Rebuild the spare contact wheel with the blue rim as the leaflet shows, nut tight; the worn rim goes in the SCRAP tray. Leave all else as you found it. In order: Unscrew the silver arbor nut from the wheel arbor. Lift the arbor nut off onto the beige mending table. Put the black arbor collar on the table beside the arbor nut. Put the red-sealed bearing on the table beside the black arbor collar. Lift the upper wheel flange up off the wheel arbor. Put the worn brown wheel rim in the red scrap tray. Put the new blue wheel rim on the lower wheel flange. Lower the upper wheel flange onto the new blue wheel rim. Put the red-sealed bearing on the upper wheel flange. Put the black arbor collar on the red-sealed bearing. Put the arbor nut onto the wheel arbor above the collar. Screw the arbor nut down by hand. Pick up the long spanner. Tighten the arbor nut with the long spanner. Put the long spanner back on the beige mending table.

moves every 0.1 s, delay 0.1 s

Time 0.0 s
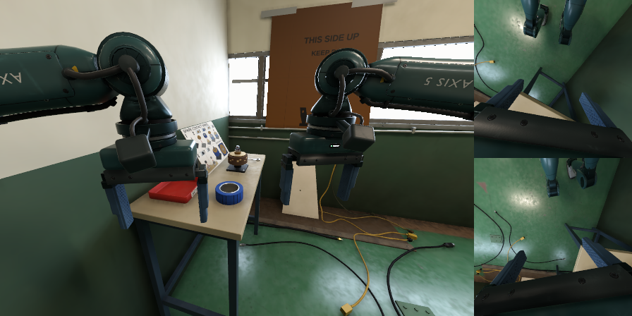C520 R538547316500600500401500489110e603506282 L471547303500600501401500488110e401506276 E493520

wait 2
B501498502
B501495504
B502493506
B503491508
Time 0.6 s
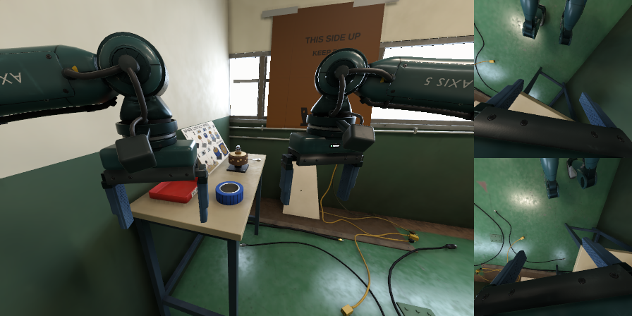C520 R538547316500600500401500489110e602506282 L471547303500600501401500488110e401506276 E493520

B504489510
B504487511
B505485513
B505483515
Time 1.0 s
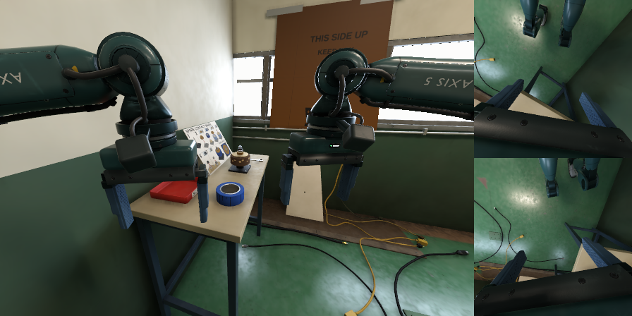C520 R538547316500600500401500489110e602506281 L471547303500600501401500488110e401506276 E493520

B506481517
B507479518
B507477520
B508475521
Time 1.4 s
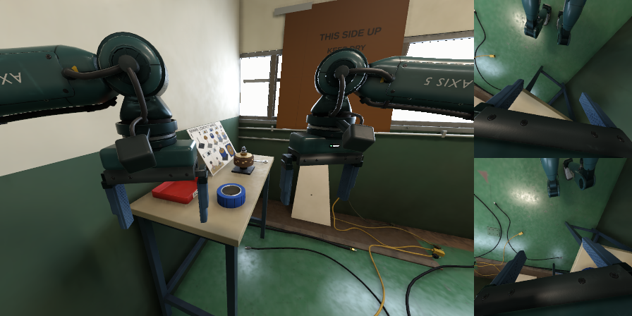C520 R538547316500600500401500489110e602506281 L471547303500600501401500488110e401506276 E493520

B509474523
B509473524
B509471526
B510469527
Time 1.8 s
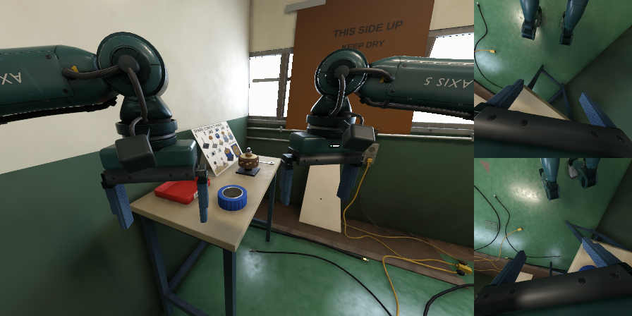C520 R538547316500600500401500489110e602506280 L471547303500600501401500488110e401506276 E493520

B511468528
B511467529
B511466530
B512465531
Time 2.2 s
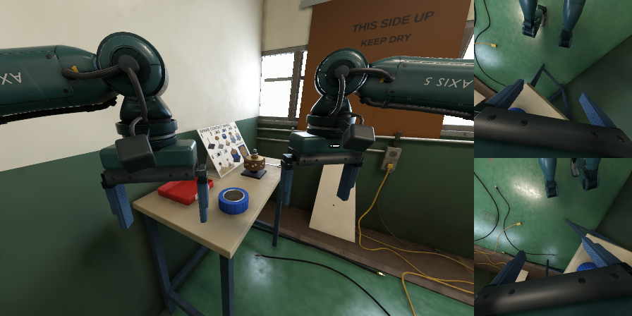C520 R538547316500600500401500489110e602506280 L471547303500600501401500488110e400506276 E493520

B512464532
B513463532
B513462533
B513461533
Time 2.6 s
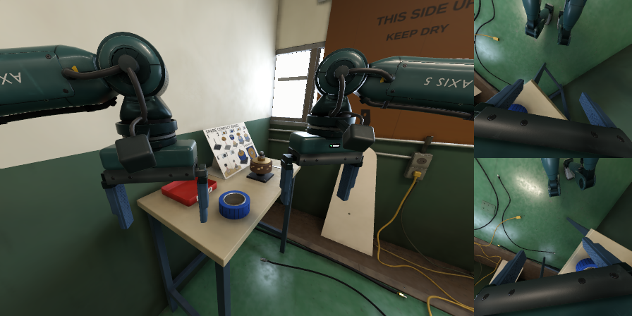C520 R538547316500600500401500489110e601506280 L471547303500600501401500488110e400506276 E493520

B513461534
B513461534
B513461534
B513461534
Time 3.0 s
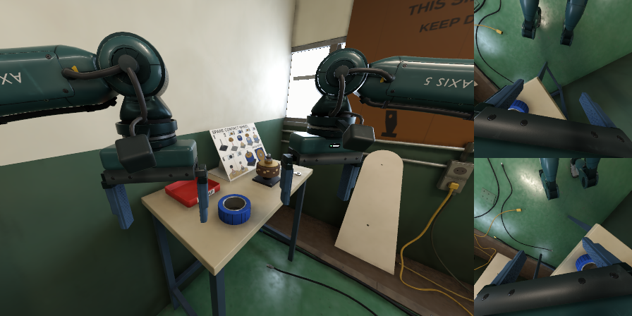C520 R538547316500600500401500489110e601506280 L471547303500600501401500488110e400506276 E493520

B513461535
B513461535
B513462534
B513462533
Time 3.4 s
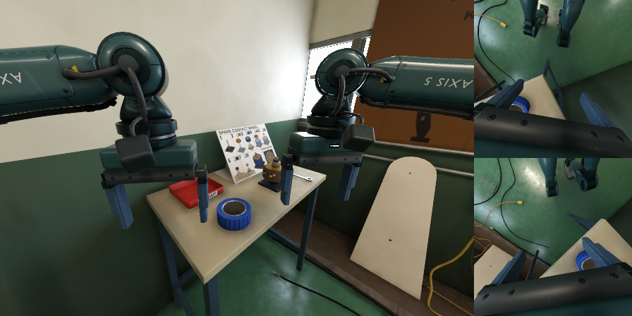C520 R538547316500600500401500489110e603506282 L471547303500600501401500488110e401506276 E493520

B513462533
B513463533
B512464532
B512465531
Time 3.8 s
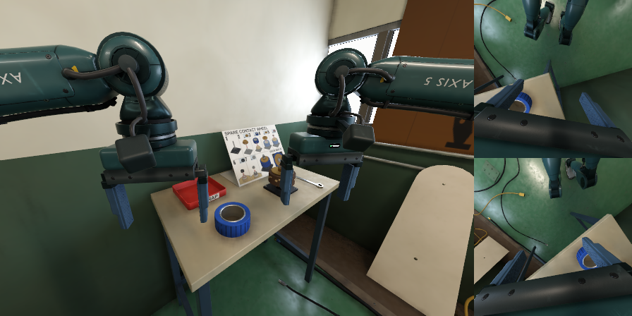C520 R538547316500600500401500489110e601506280 L471547303500600501401500488110e400506276 E493520

B511465530
B511466529
B511468528
B510470527
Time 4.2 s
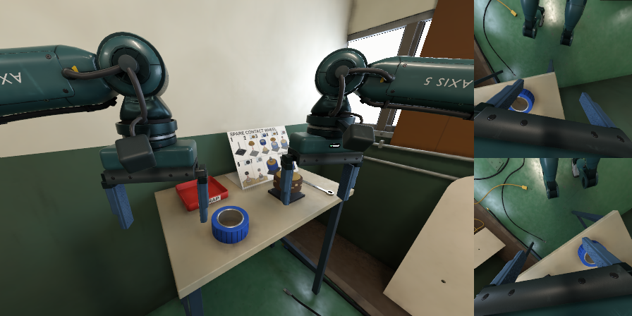C520 R538547316500600500401500489110e601506280 L470547303500600501401500488110e400506276 E493520

B510471526
B509472525
B509473523
B508475521
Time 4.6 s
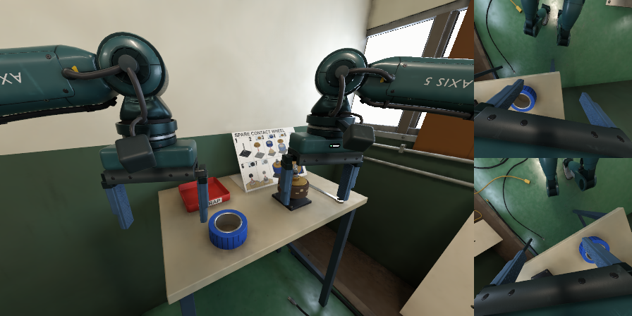C520 R538547316500600500401500489110e602506280 L471547303500600501401500488110e400506276 E493520

B507477520
B507479519
B506481517
B506483515
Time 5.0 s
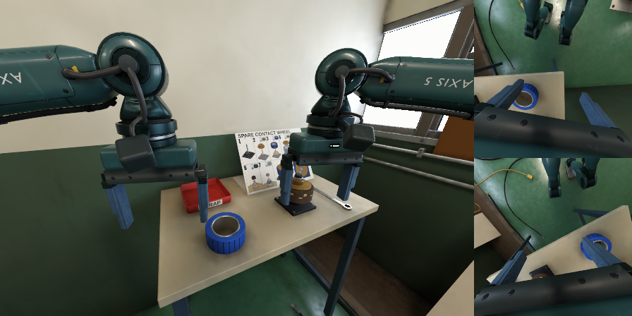C520 R538547316500600500401500489110e602506281 L471547303500600501401500488110e401506276 E493520

B505485513
B504486512
B503488510
B503491508
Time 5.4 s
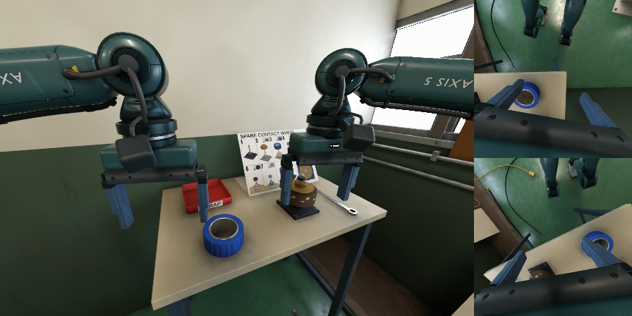C520 R538547316500600500401500489110e602506281 L471547303500600501401500488110e401506276 E493520

B502493506
B501495504
hold
B501499501
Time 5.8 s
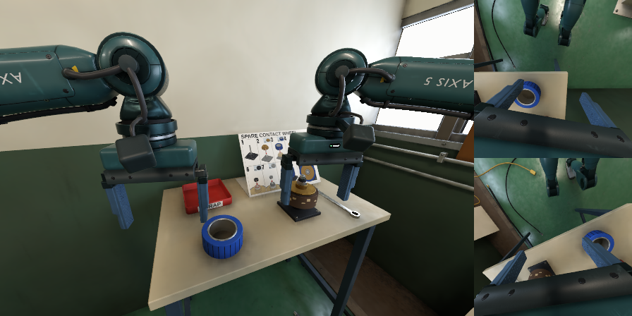C520 R538547316500600500401500489110e602506282 L470547303500600501401500488110e401506276 E493520

B503497501
B505493501
B506488502
B509484503
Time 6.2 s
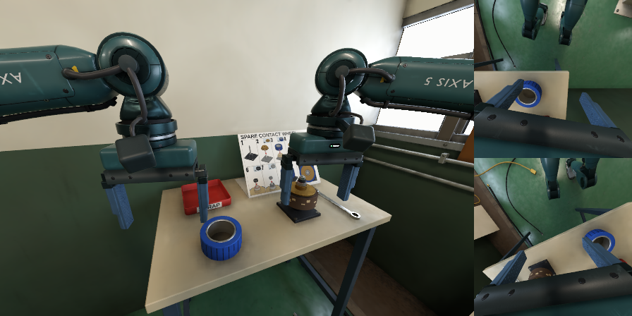C520 R538547316500600500401500489110e602506281 L471547303500600501401500488110e401506275 E493520

B511481503
B513478503
B515475504
B517472505
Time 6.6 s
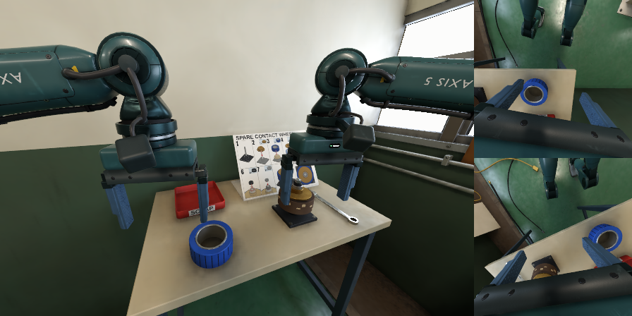C520 R538547316500600500401500489110e603506282 L471547303500600501401500488110e402506276 E493520

B518469505
B519467505
B521466505
B522464506
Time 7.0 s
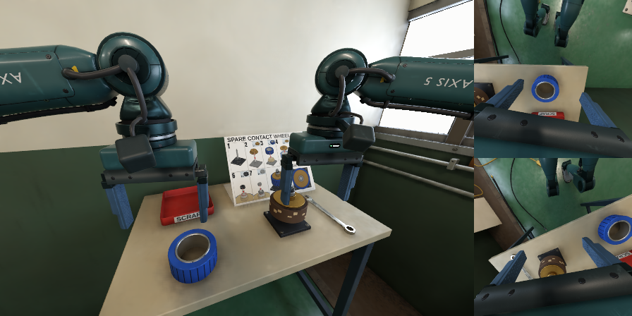C520 R538547316500600500401500489110e601506281 L471547303500600501401500488110e400506275 E493520

B522463506
B522463506
B522463506
B522463506
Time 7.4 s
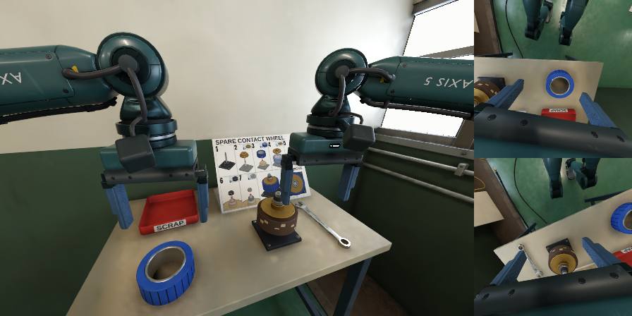C520 R538547316500600500401500489110e601506280 L471547303500600501401500488110e400506275 E493520

B521464506
B521465505
B520467505
B518469505
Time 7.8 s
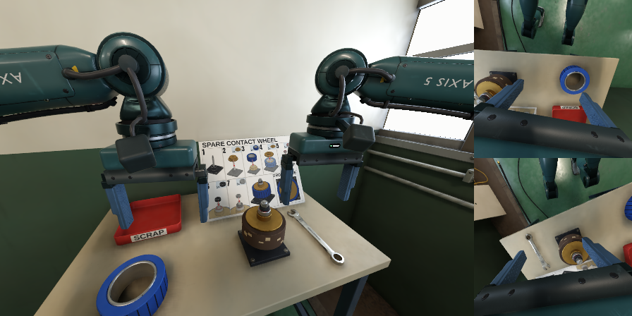C520 R538547316500600500401500489110e601506280 L471547303500600501401500488110e400506275 E493520

B517471505
B516474504
B514477504
B512480503
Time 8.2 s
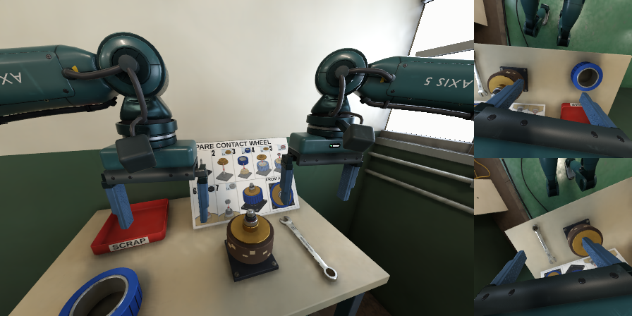C520 R538547316500600500401500489110e601506281 L470547303500600501401500488110e400506275 E493520

B509484503
B507487502
B505491501
B503495500
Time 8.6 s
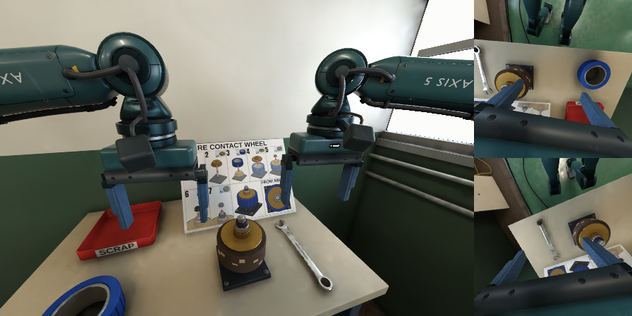C520 R538547316500600500401500489110e602506282 L471547303500600501401500488110e401506275 E493520

hold
hold
E501501
E512516
